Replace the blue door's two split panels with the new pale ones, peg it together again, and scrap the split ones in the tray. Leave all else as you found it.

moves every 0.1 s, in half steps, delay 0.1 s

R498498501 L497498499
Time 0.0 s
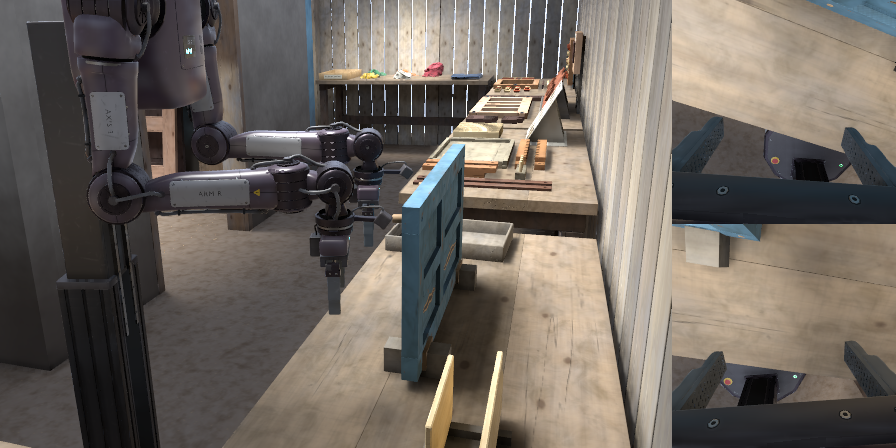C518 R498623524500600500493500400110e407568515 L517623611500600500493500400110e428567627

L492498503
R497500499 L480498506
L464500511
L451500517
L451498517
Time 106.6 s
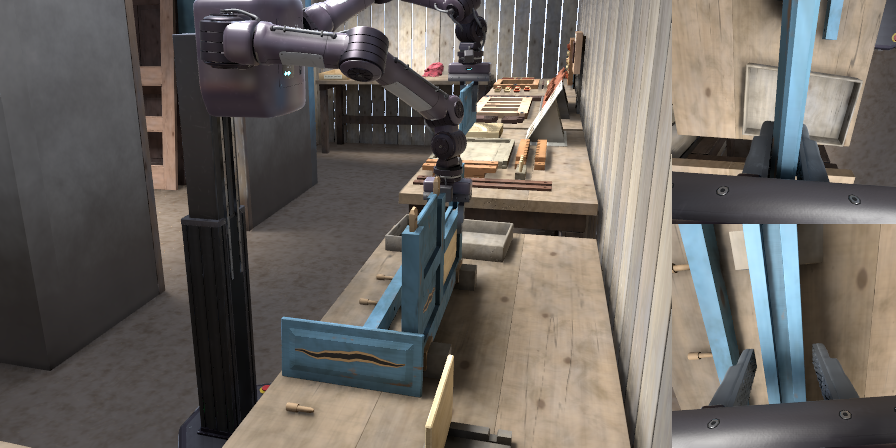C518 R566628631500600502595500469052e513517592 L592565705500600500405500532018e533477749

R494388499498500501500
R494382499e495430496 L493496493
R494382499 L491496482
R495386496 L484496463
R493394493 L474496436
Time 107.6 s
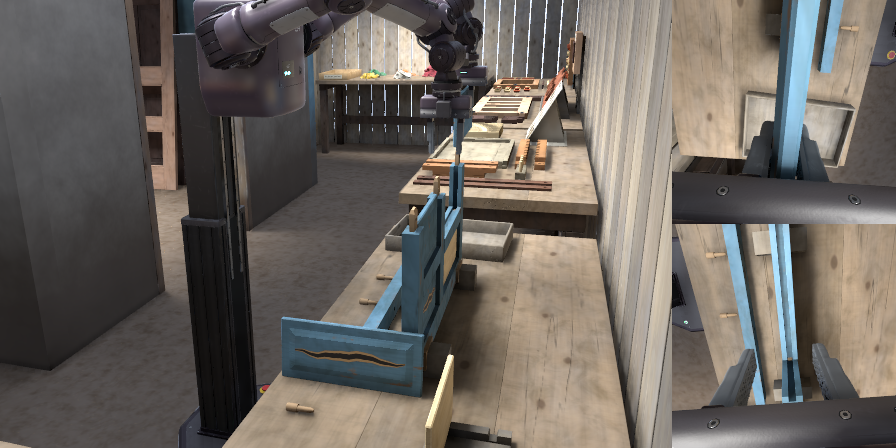C518 R562577622500600500595500469052e504484578 L583565680500600500405500532018e538476737

R446502382 L457498388e515498415
R447502384 L458498389500498500500e512502411
R447502384 L459500391e509506406
R449500390 L459500395e503508408
R454502401 L463500408e497510417
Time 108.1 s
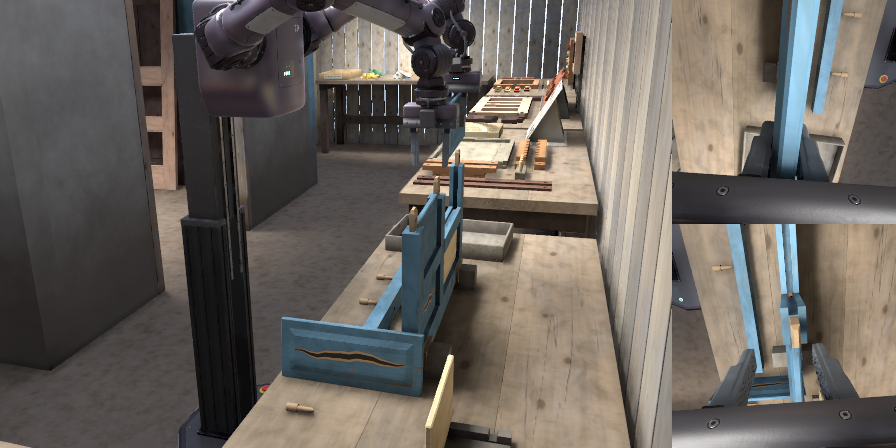C518 R550577593500600500595500469052e486483555 L574566652500600501405500531018e541475714

R462500422 L473498427e494510431
R475498450 L483498454e495508451
R488498477e489510490 L489498479e496506472
R495498496 L496498498
hold
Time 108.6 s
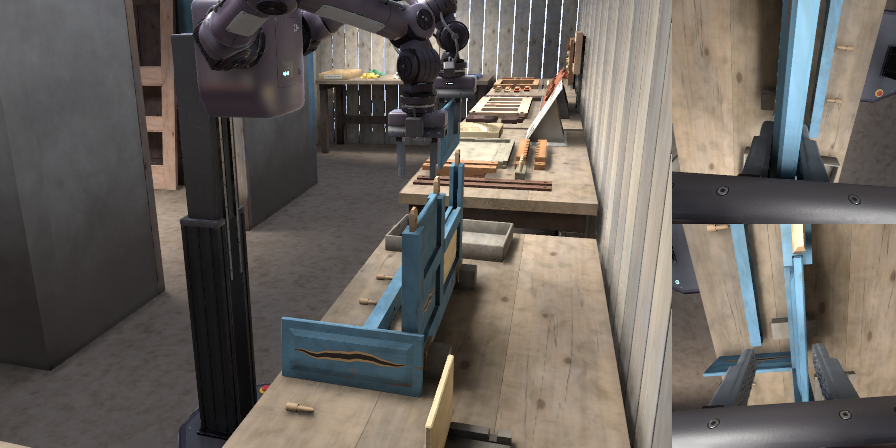C518 R540578570500600501595500469052e473485546 L566567630500600501405500531018e540477699

hold
L497496502
hold
hold
R499498506
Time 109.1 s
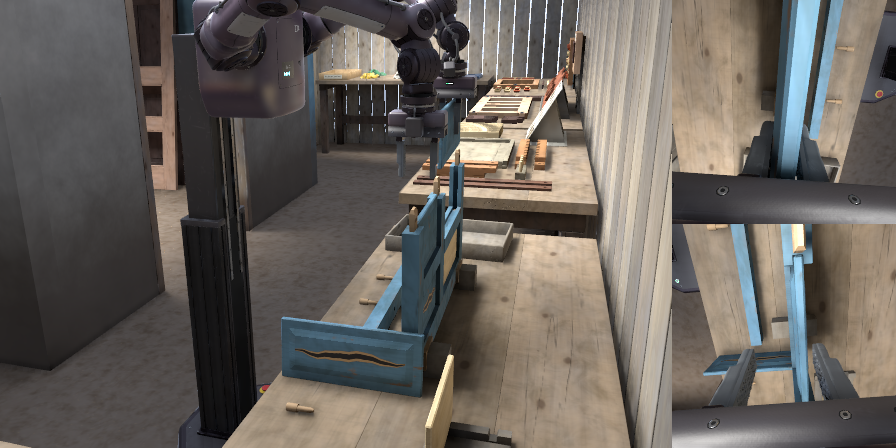C518 R540578570500600500595500469052e473485545 L566567630500600500405500531018e540477699

L497498507
hold
L499496506
hold
R497498502
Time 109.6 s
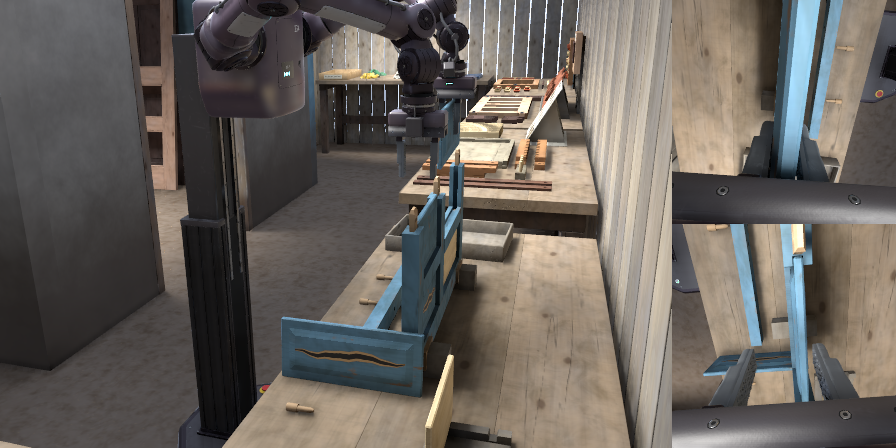C518 R540578571500600500595500469052e473485546 L566567631500600500405500531018e540477699

L496504505
L496510505
L496514505
L498516504
L498518504
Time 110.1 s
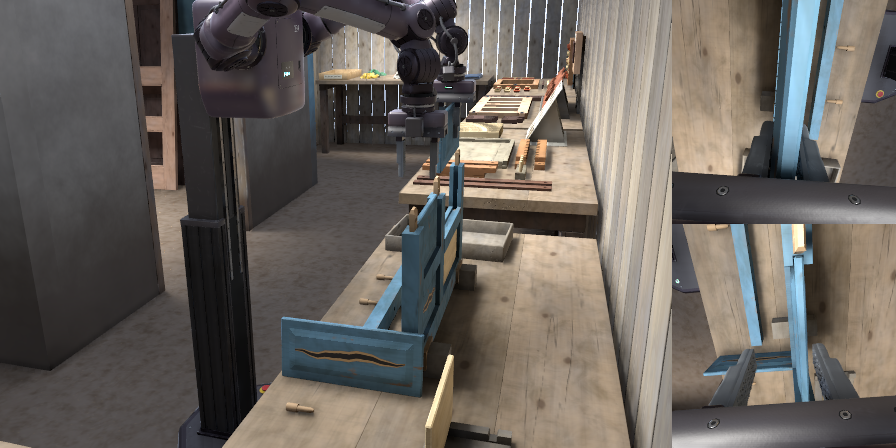C518 R540578571500600500595500469052e473485546 L566570631500600501405500531018e541478699

L497518502
L497518502
L498518504502500499500
L499518506
L499516506502500499500
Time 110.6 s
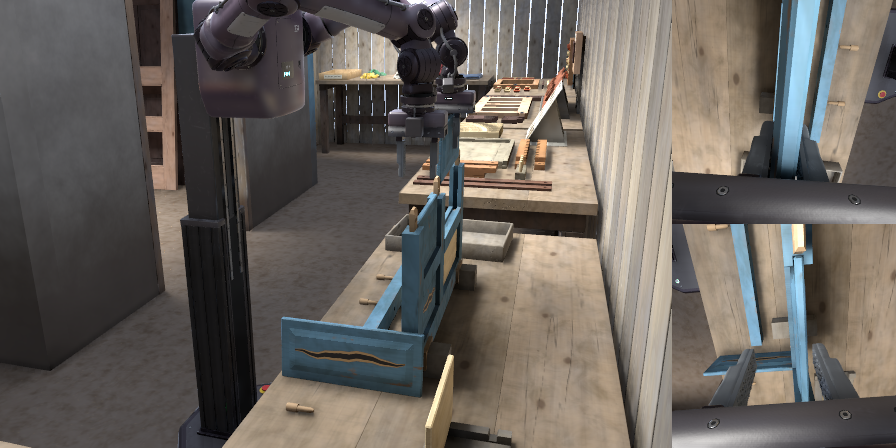C518 R540578570500600500595500469052e473485546 L566575631500600501405500531018e542482698

L500516507
L499516506
L499514506
L499510506
L499506506
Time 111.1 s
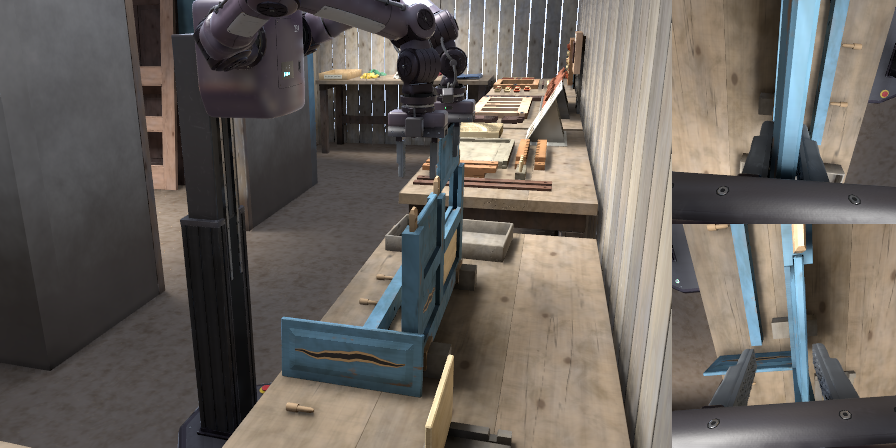C518 R540578570500600500595500469052e473485546 L566580631501600502405500531018e543484697

L498506504
hold
L497498502
L497498499
L496498498
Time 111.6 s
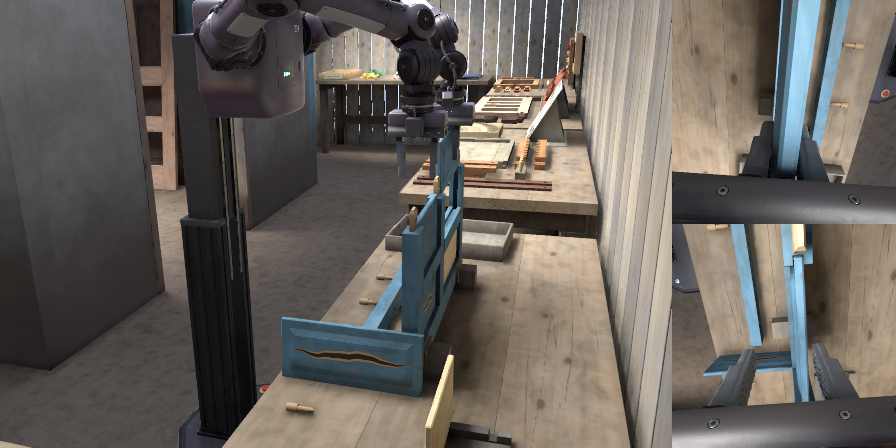C518 R540578570500600500595500469052e473485546 L566582631501600502405500531018e543485697

L495496496
L495496496
L497500499
L497504499497500499500
L498506501496500500500
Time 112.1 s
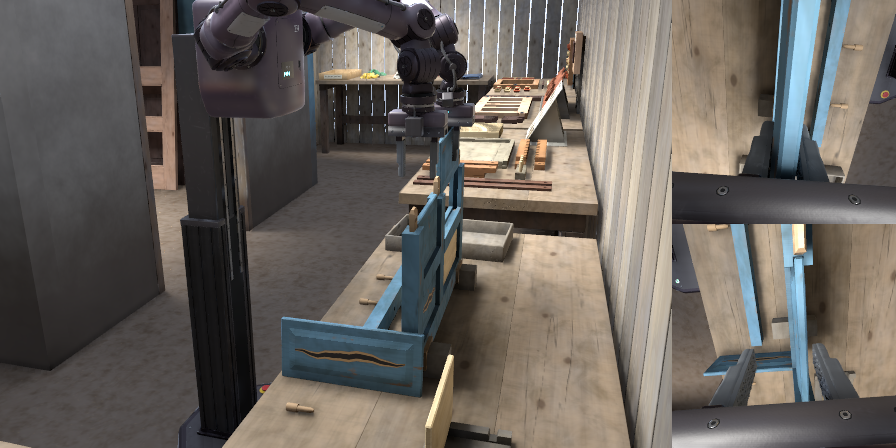C518 R540578571500600500595500469052e473485546 L566583630501600502405500531018e543486696

L498506504
L498510504
L499512506498500501500e502506496
L499508506e500502496
hold
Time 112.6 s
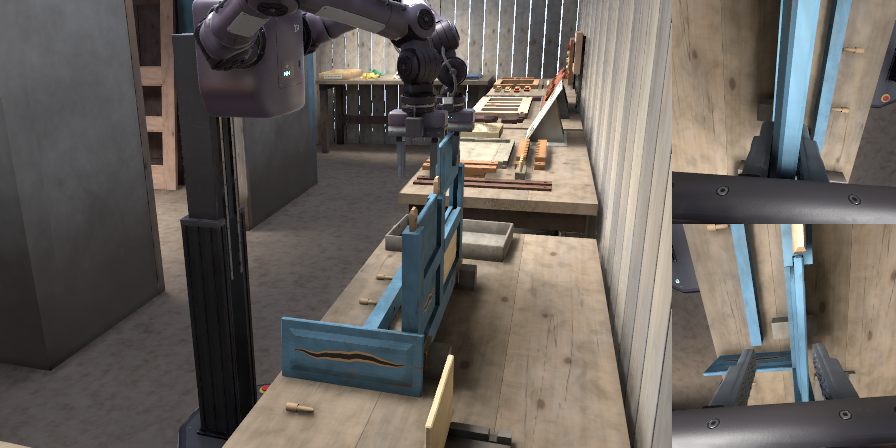C518 R540578570500600500595500469052e473485546 L566586630500600500405500531018e544487697

L498496504
hold
hold
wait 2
L499498506
hold
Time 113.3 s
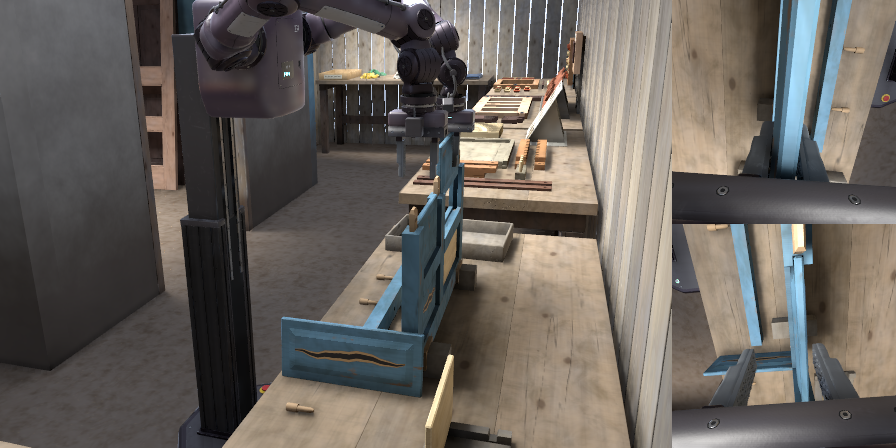C518 R540578570500600500595500469052e473485546 L566586631500600500405500531018e544487697

L499496506
hold
hold
L498510504
L498526504
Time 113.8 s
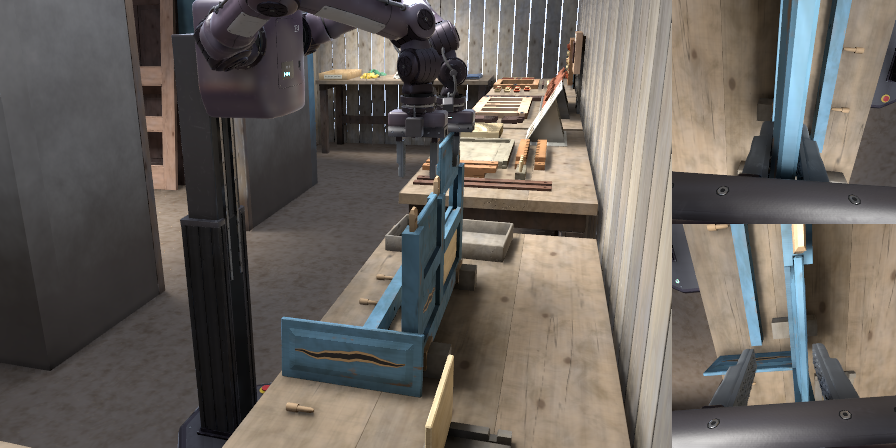C518 R540578570500600500595500469052e473485546 L566586631500600500405500531018e544487698

L498550504
L499566503
L498570504
L499560503
L498546504
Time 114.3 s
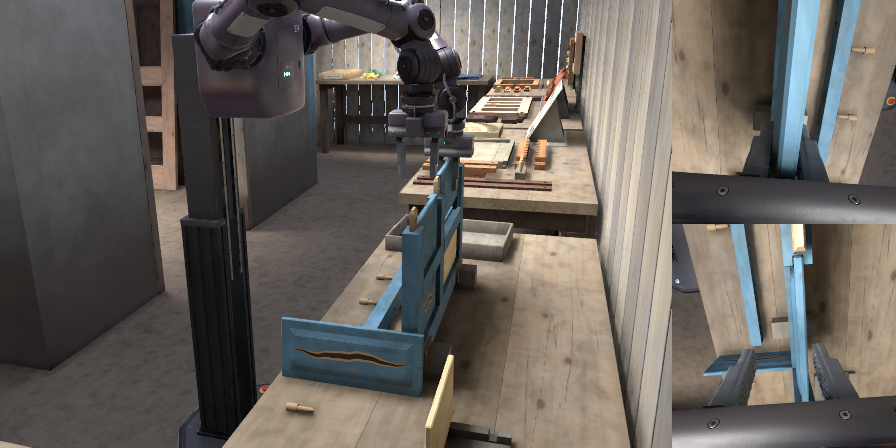C518 R540578570500600500595500469052e473485546 L566603631500600500405500531018e546496695

L498534504
L498526504
L499520503e498514485
L499508503e497504488
L498504504
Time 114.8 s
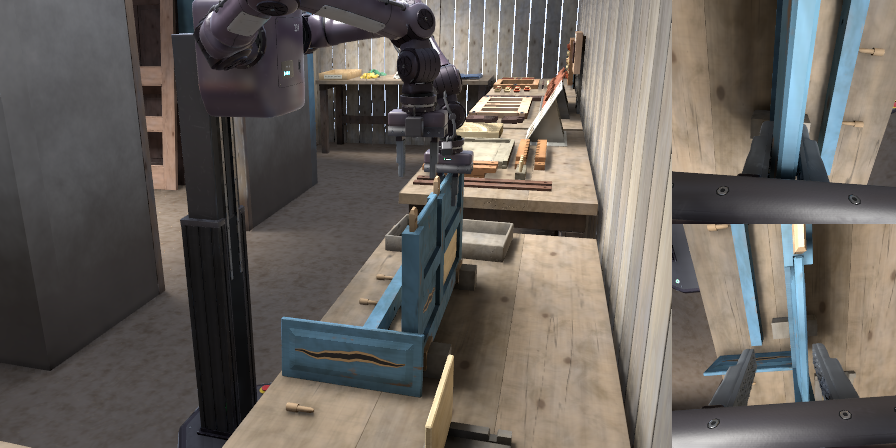C518 R540578571500600500595500469052e473485546 L566611631500600500405500531018e546502693

hold
hold
L499498503
hold
hold
hold
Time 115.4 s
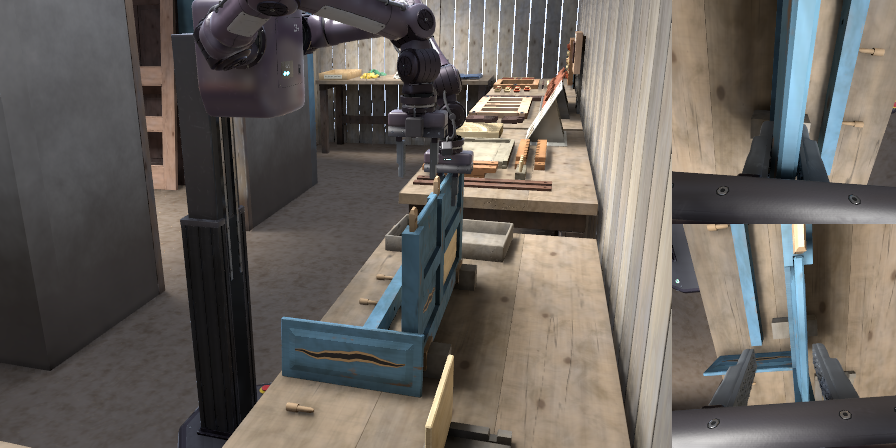C518 R540578571500600500595500469052e473485546 L566611631500600500405500531018e546502693

L498496504
hold
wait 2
L498496501500500500524
L498498501
hold
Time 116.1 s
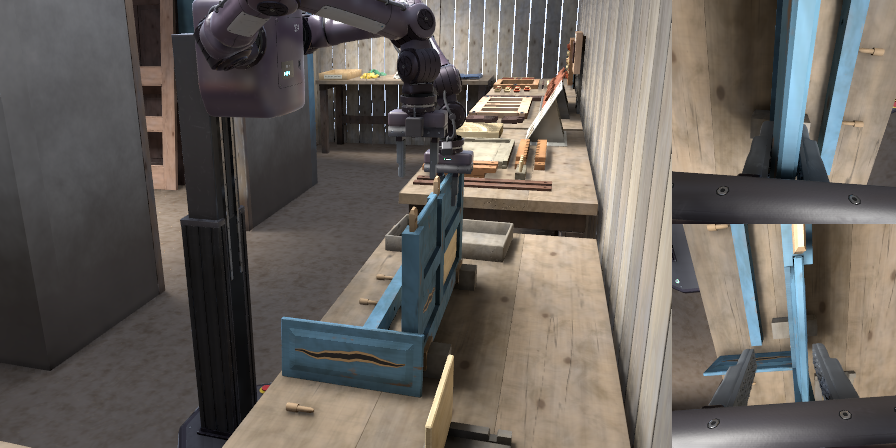C518 R540578571500600500595500469052e473485546 L566611631500600500405500531018e546502693

hold
hold
L498500504
hold
L498492504
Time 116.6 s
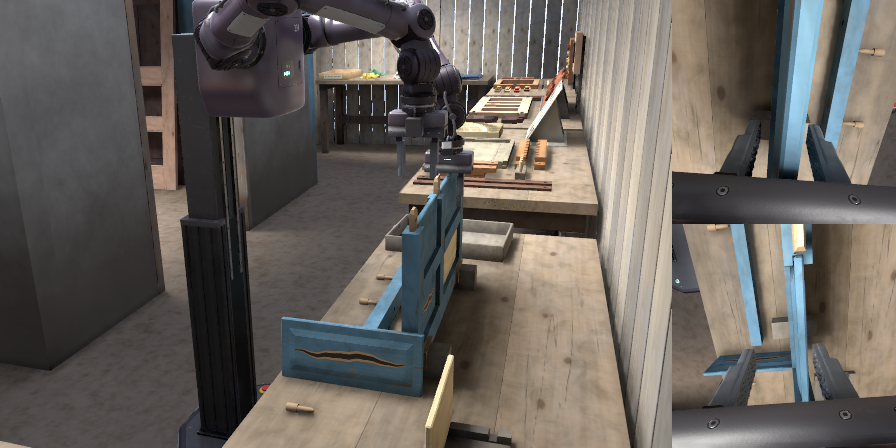C518 R540578570500600500595500469052e473485546 L566611631500600500405500531042e546502693

L498482504
L498460504
L498432504
L498410504
L498402504
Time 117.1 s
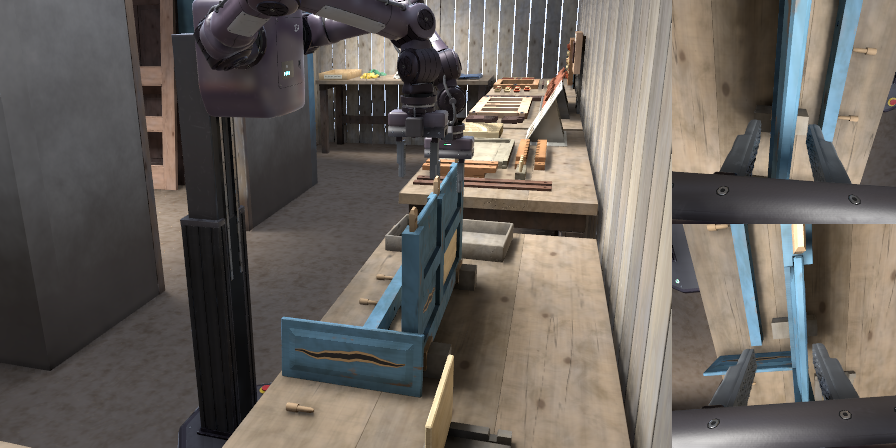C518 R540578570500600500595500469052e473485546 L566599631500600500405500531042e546496695

L494406499e486448504
L486418490e484456494
L474440474e484472479
L459468458e484490460
L459488455
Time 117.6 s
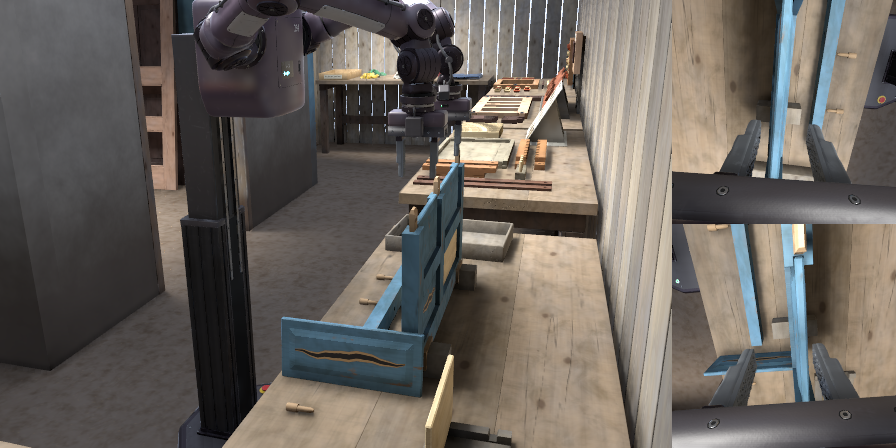C518 R540578571500600500595500469052e473485546 L562578627500600499405500531042e543484696

L469496465
L482498483
L492500498
L498500504
hold
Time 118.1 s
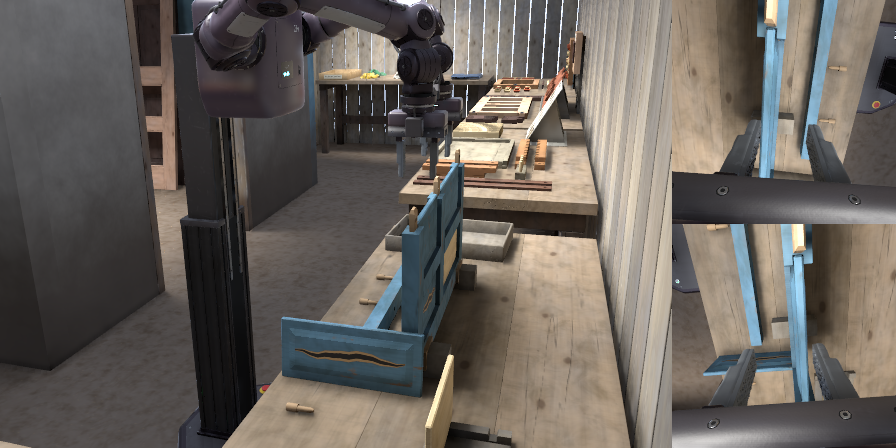C518 R540578570500600500595500469052e473485546 L556578620500600500405500531042e541484690

hold
B500497500
B501490500
B502479500
B503469500
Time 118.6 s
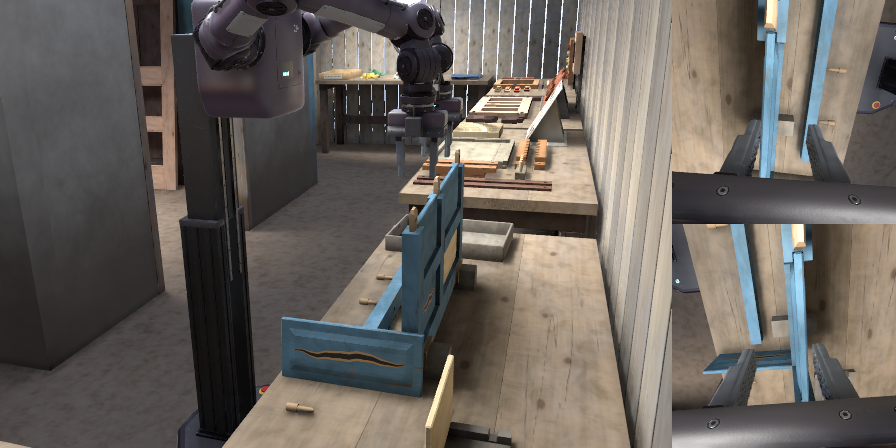C518 R539578569500600500595500469052e473485544 L556578618500600499405500531042e540484688

B504461500
B504454500
B504449500
B505447500
B505448500
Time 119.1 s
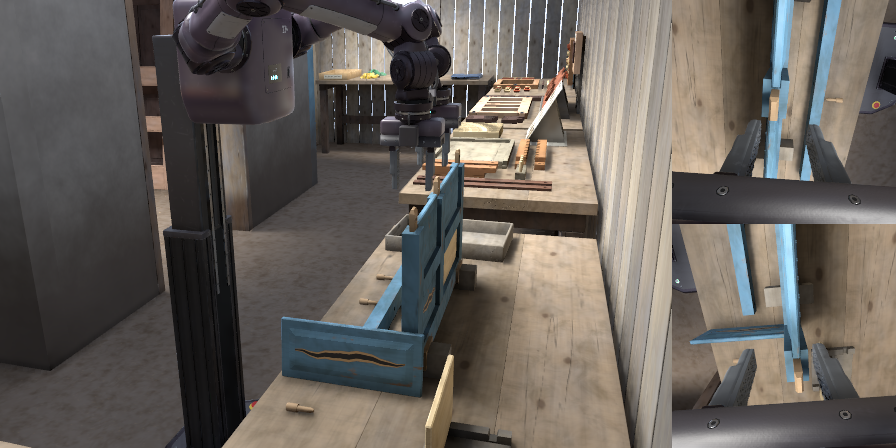C518 R534578544500600500595500469052e468485522 L550578593500600500405500531042e535484666

B505450500
B504454500
B504459500
B503467500
B502476500
